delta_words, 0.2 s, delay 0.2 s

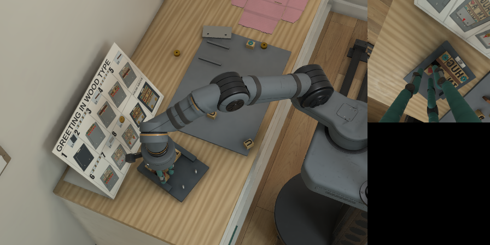R -164 1591 654, 0 100 -1, -79 1 61, 32. Base. Camera 1644, -6 88 47, 100 6 0

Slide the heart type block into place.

R right 32 down 3 near 25 tipnear 2 tipright 3 close 1 B500500500
